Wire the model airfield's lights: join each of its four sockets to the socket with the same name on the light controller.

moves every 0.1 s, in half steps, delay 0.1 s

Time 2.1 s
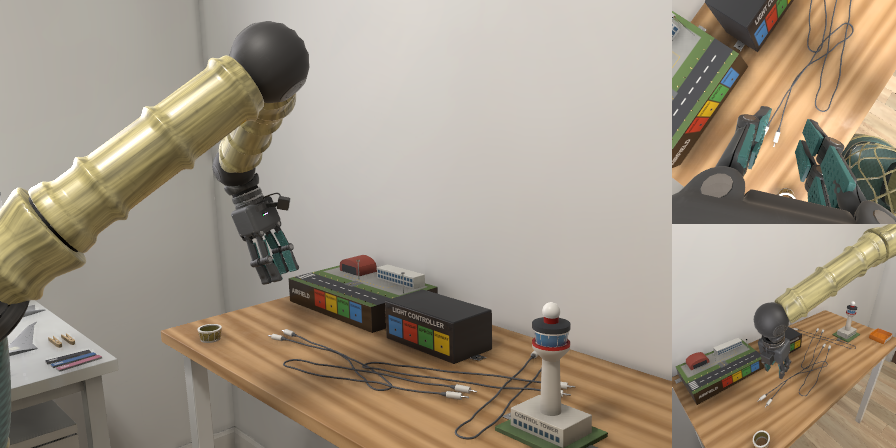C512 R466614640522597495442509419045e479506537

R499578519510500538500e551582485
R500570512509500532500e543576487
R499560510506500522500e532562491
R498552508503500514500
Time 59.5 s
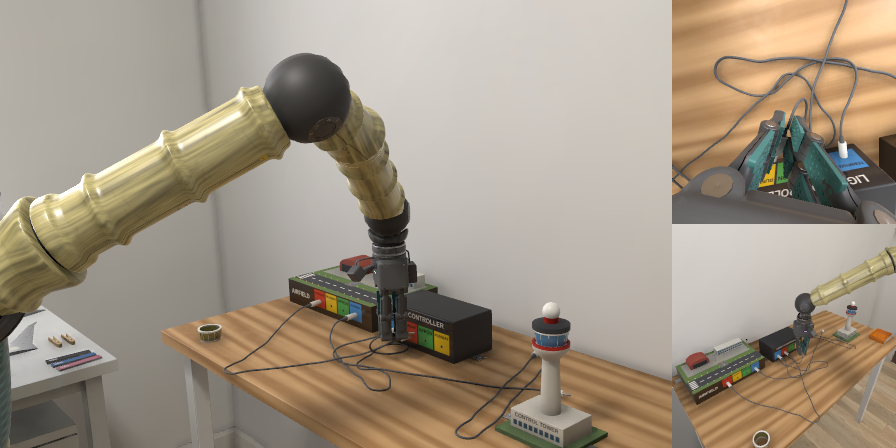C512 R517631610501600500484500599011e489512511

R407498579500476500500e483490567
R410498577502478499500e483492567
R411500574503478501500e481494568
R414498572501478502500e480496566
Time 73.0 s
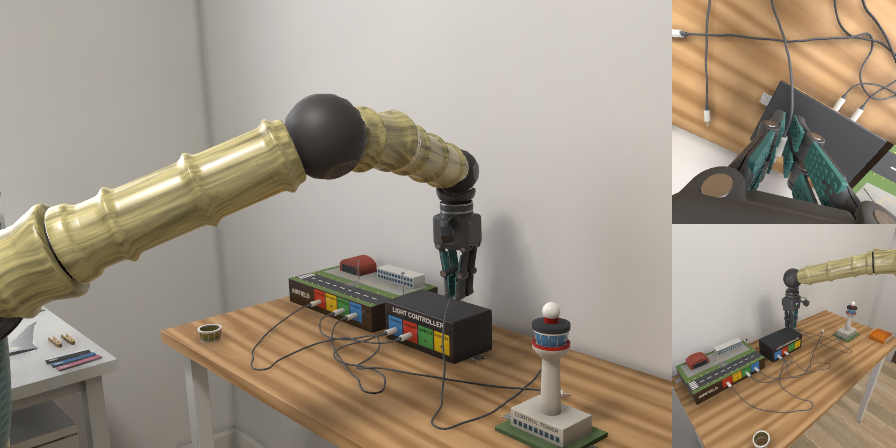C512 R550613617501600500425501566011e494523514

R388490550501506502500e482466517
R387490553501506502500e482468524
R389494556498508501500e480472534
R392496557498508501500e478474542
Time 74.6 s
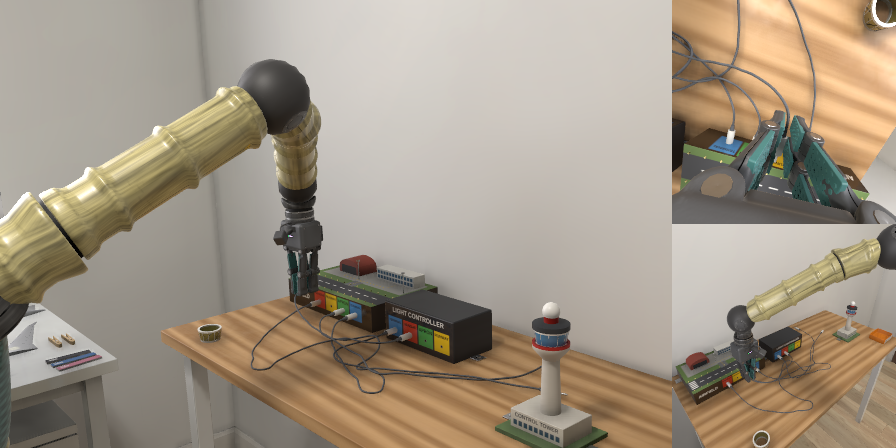C512 R476627666501600500438501579011e475517559

R515550510
R514536508
R511520507
R506512506
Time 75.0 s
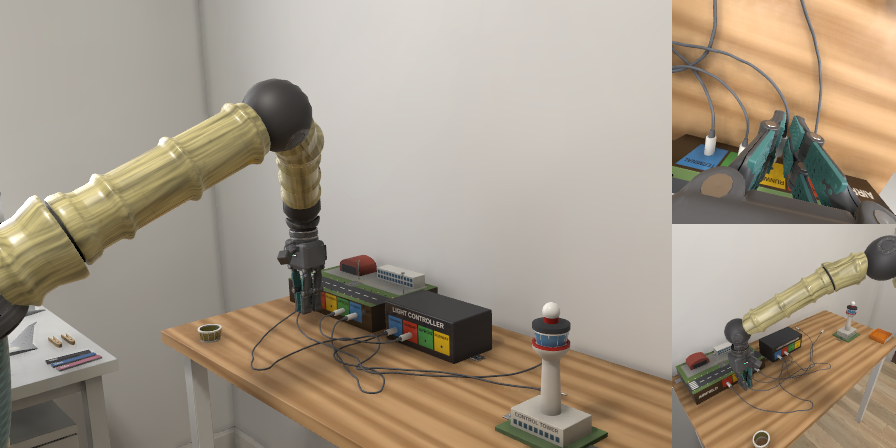C512 R479637669501600500439501580011e476523562

R505504504
R501500502
hold
hold
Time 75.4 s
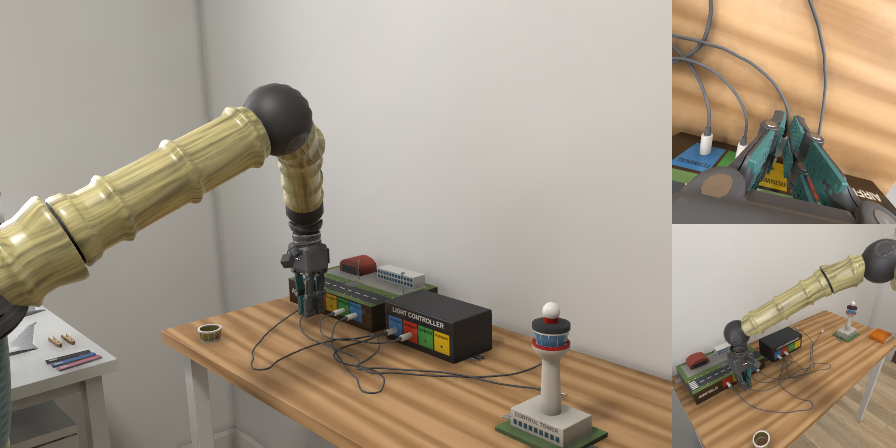C512 R480638669501600500439501580011e476523563

hold
hold
R500500500
R502500499
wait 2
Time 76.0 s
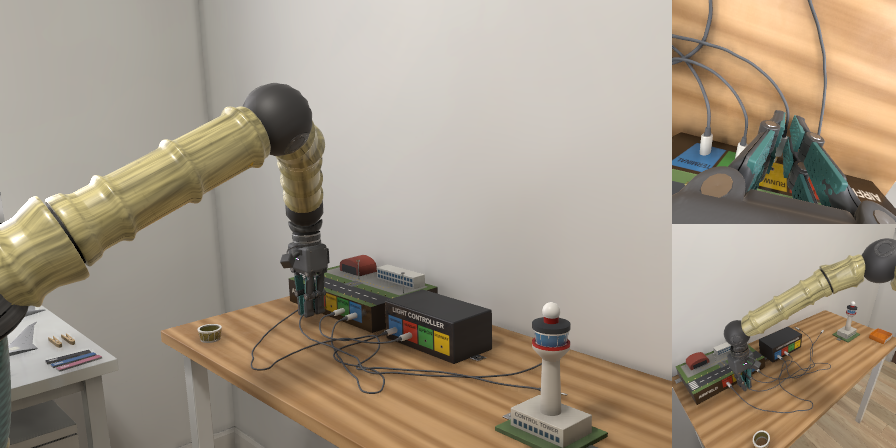C512 R480638669501600500439501580011e476523563

hold
hold
R502500503
R506500506501500502500
R507500508
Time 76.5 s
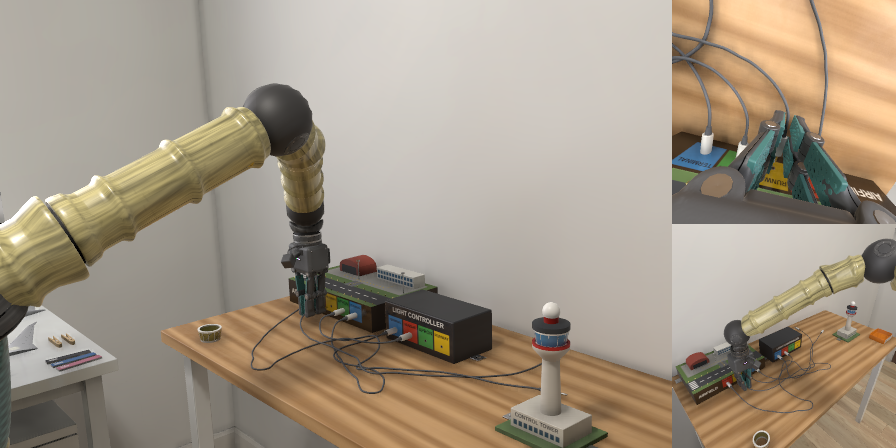C512 R481638670501600500439500580011e476524563

R507500505
R506500506
R508500507
R508500507
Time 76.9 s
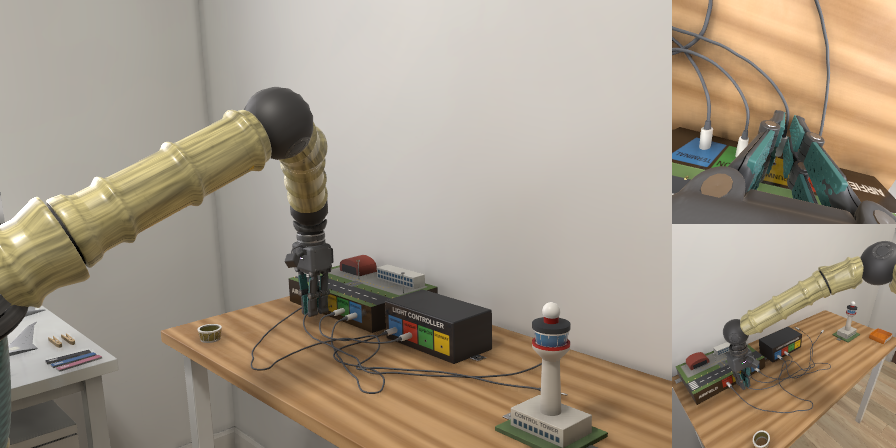C512 R483639672500600500439500580011e476525564

R508500507
R507500505
R508500507
R509500508
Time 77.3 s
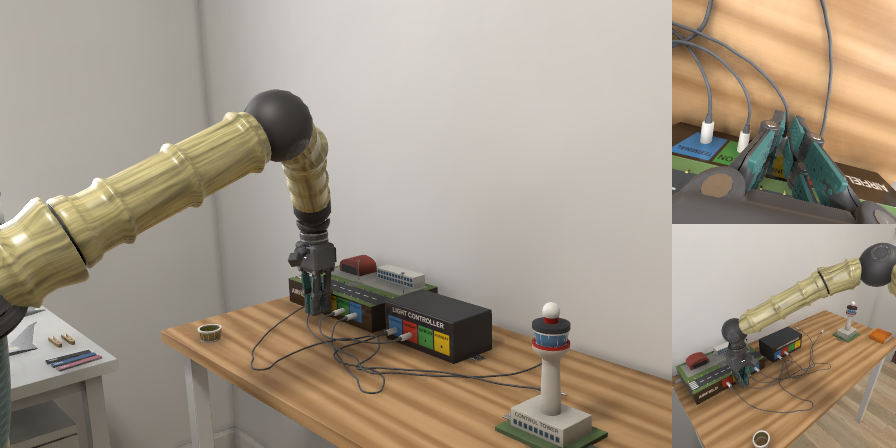C512 R484638672500600500439500580011e476526565

R509500508
R512500509502498499500
R513500511e504510500
R513500511
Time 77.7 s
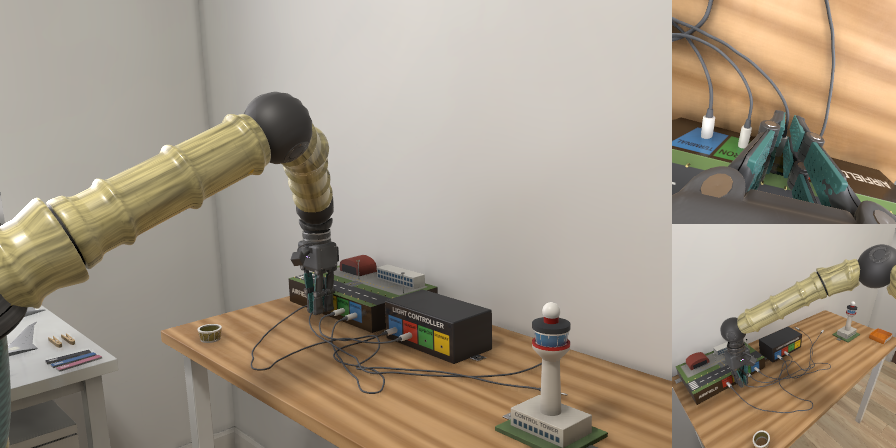C512 R485638673500600500439500579011e476528565

R516500512
R520500514
R501502502502500499500
hold
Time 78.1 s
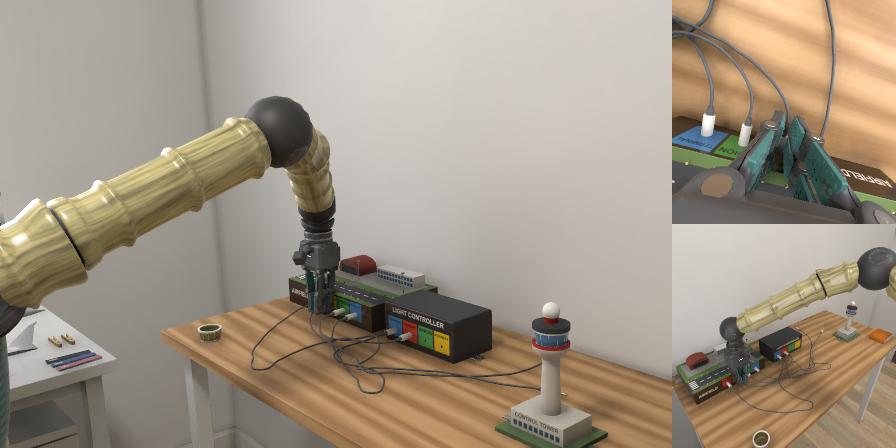C512 R486639674500600500439500579011e476528566

hold
hold
hold
hold
R497498499502500499500
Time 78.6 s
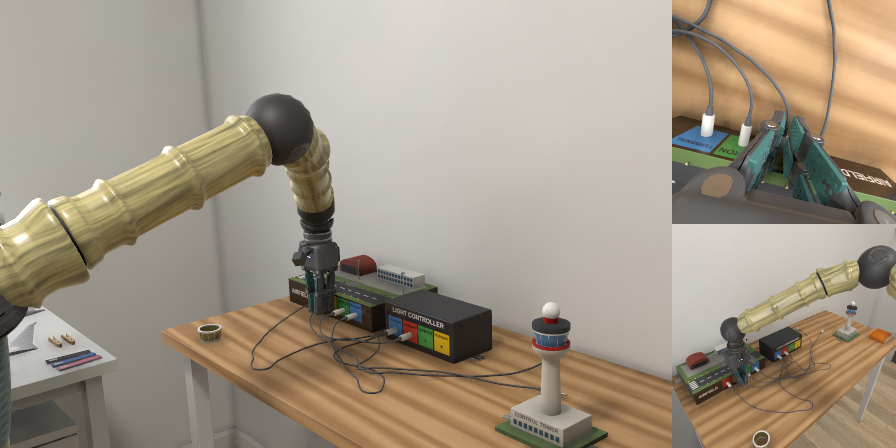C512 R486639674500600500439500579011e476528565

hold
hold
R497498499500500500513
hold
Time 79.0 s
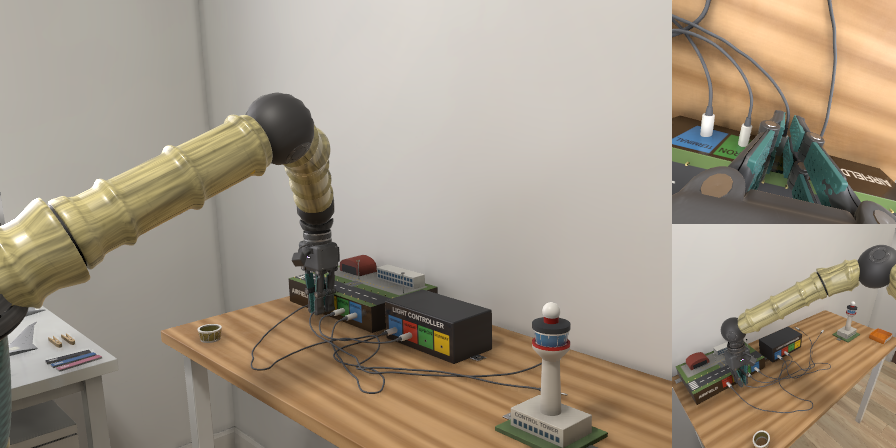C512 R486639674500600501439500579014e476527565

hold
hold
hold
R499490498
R496478498
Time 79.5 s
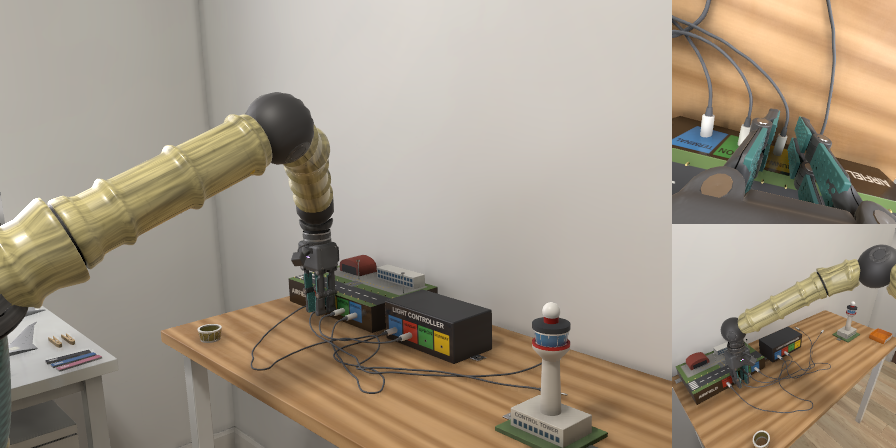C512 R485638673500600501439500579024e476527565

R494458494
R493444488500502500520e500468479
R500432479500508500500e502460467
R508432466500514500500e504456459
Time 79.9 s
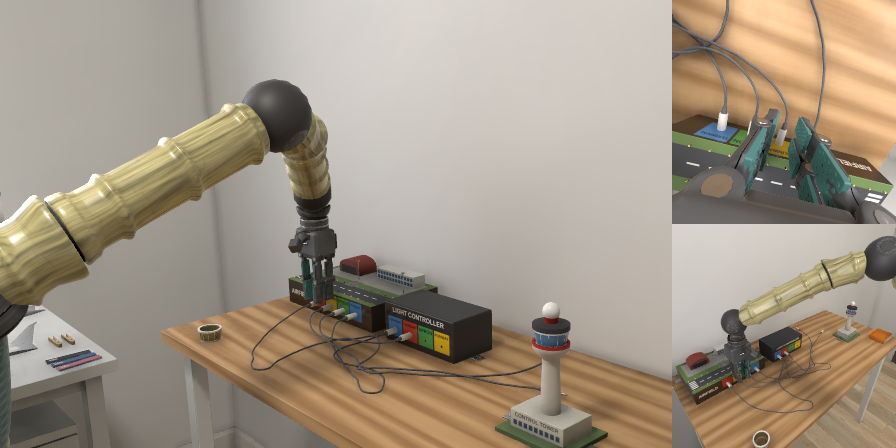C512 R485625670501600501442500582044e476520560

R522446446500520500500e510456446
R537466431498524501500e517466437
R551484420498524501500e523476432
R560496420498524501500e525486431
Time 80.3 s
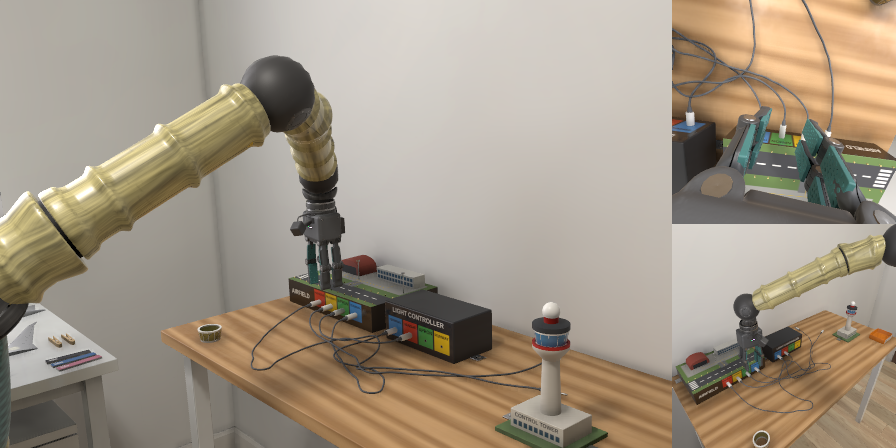C512 R492619657501600501455500589044e479512547

R569500419500524500500e525490431
R573500419500524500500e523494432
R578500419498524501500e523498432
R581502417498526501500e522502434
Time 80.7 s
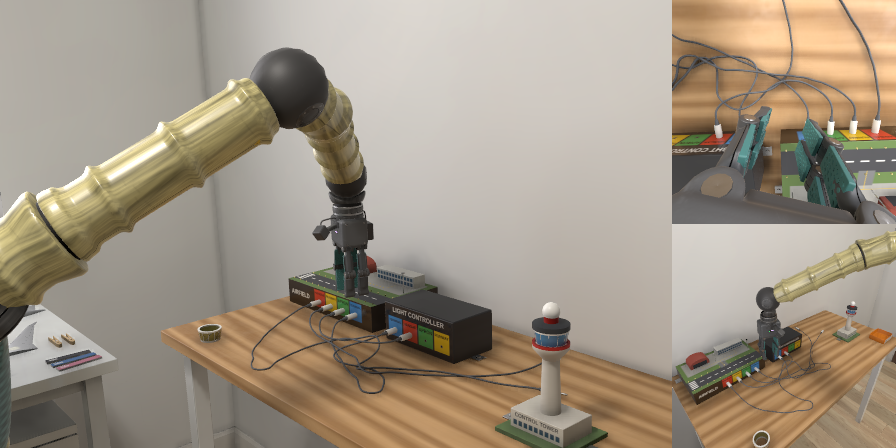C512 R510619637500600501474499597044e484510531

R584502417500526500500e520502434
R586500416499524498500e518506435
R588500415499524498500e517508437
R586502416500524500500e516510440
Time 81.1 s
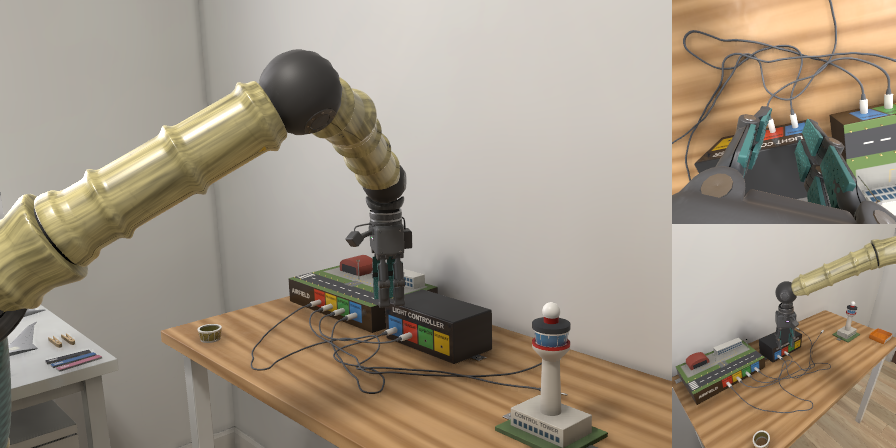C512 R529619619501600501493499600044e488512517

R585502415498524501500e516512443
R585502415497524499500e513514446
R586502416499524498500e512514449
R584502417500526500500e510516453
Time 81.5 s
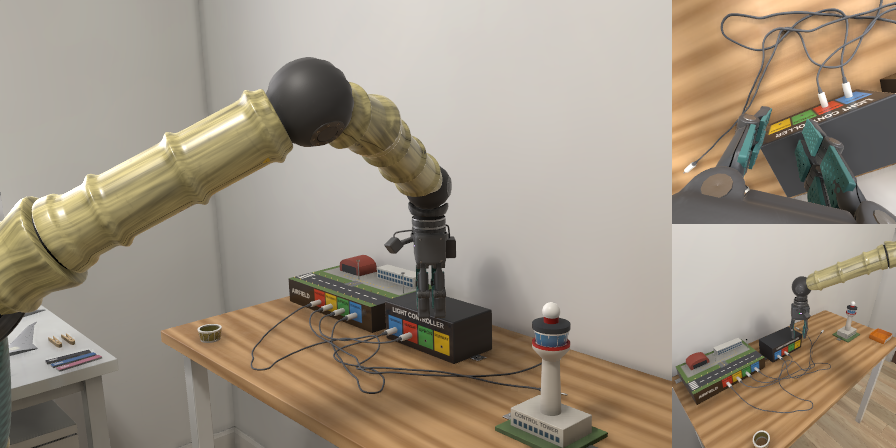C512 R545620602500600500509500600044e492515504

R582500418500526500500e510516457
R580500422499524498500e509518463
R577500426499524498500e509518467
R575500425499524498500e507516473
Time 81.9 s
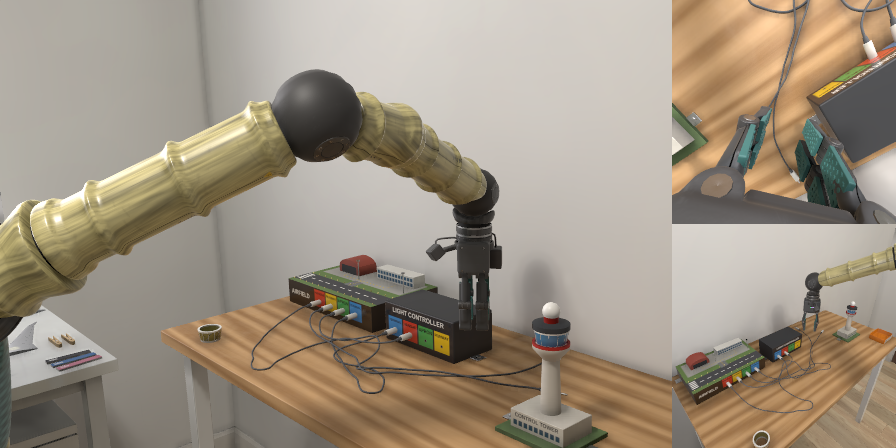C512 R565620583500600501530499596044e494519496

R573502426499524498500e507516475
R568506434499524498500e509522483
R560520440500526500500e512528489
R552536450498524501500e510530497
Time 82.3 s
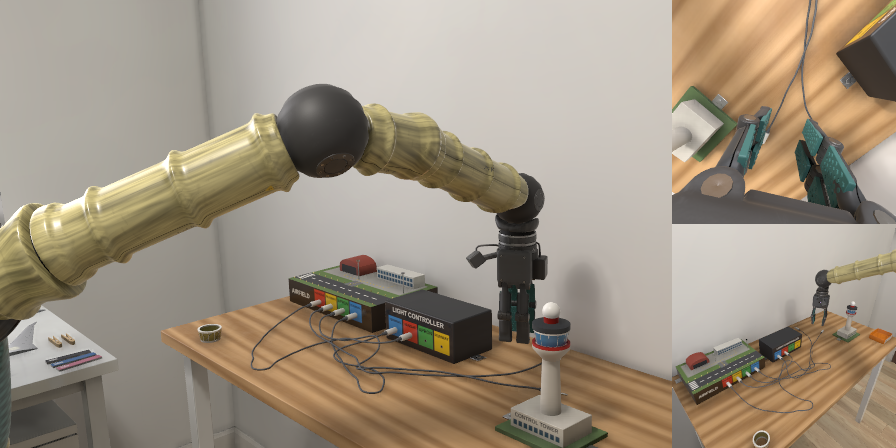C512 R579623569500600501547500588044e495524491

R538550462497522499500e511532503
R524554477499518498500
R510544490501512497500
R502530496499506498500
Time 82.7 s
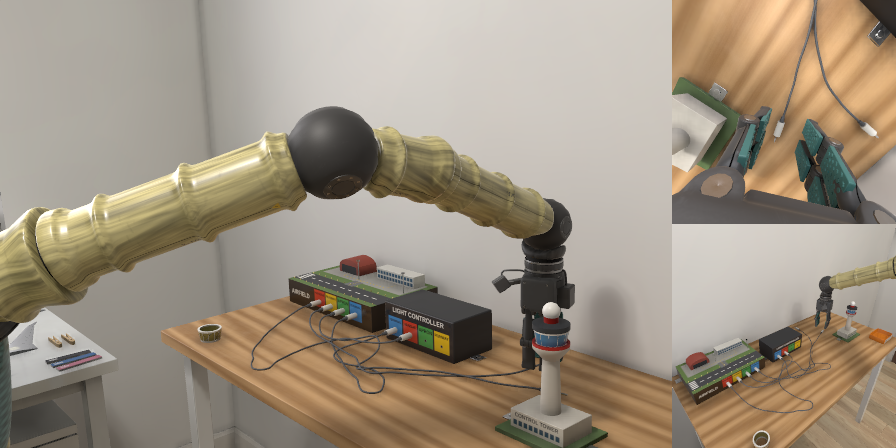C512 R584633564500600500556500583044e498530492

R498514501
R498504501
hold
hold
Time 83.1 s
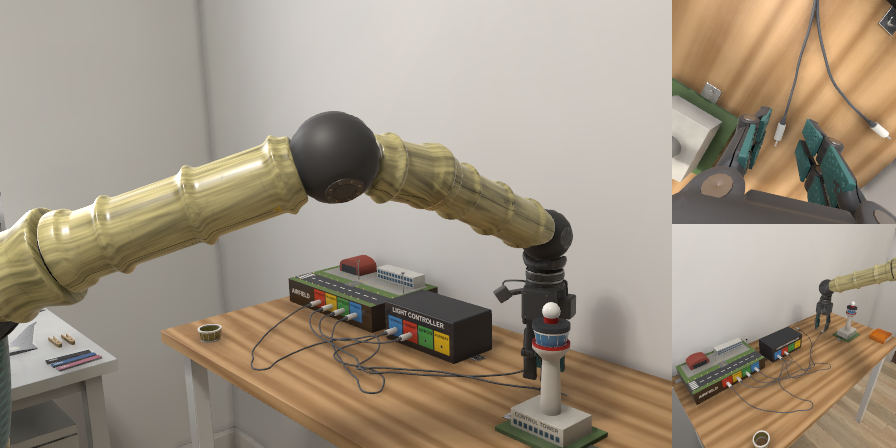C512 R584635564501600499557500582044e498531493

hold
hold
R497498502
R497496502
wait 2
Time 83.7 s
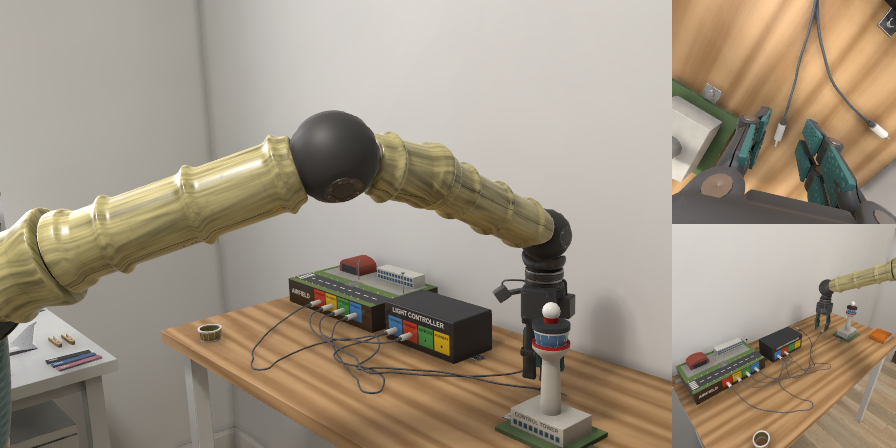C512 R584634564501600499557500582044e498530493

hold
R497506499500502500475
R497514499
R497522499
R499524498
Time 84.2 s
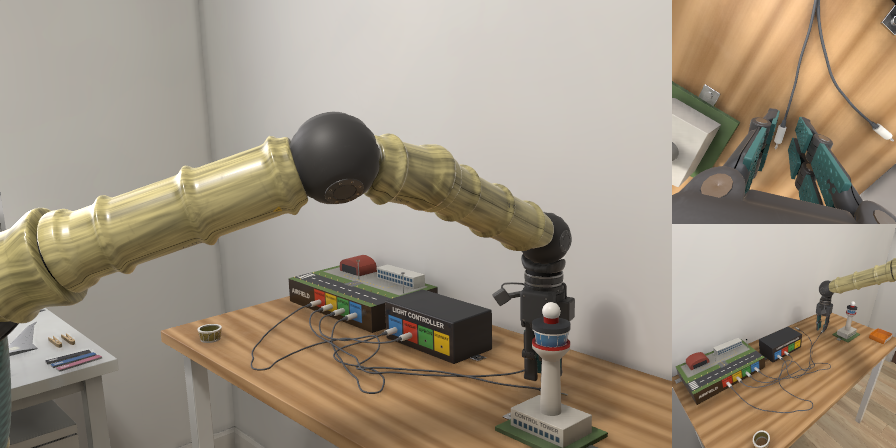C512 R584638564501600499557500582019e498532494

R499524498
R498522501503500501500
R498518501
R498514501500500500500
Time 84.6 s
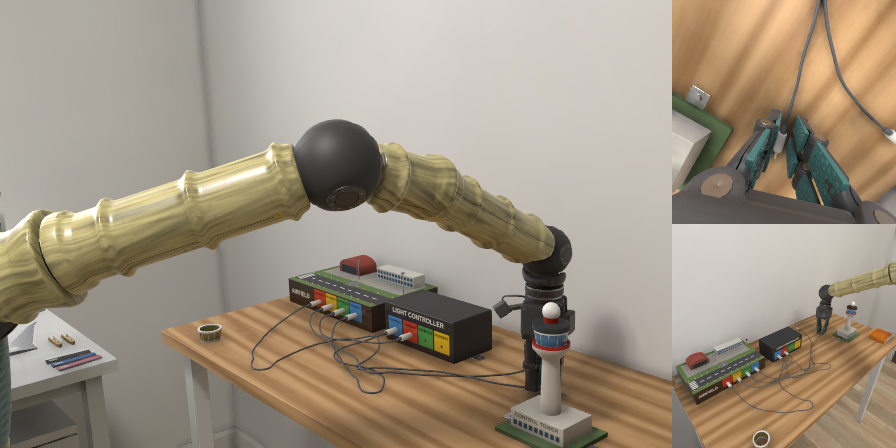C512 R584643564500600500557500582019e499534494

R498508501
hold
hold
R498504501500500500491
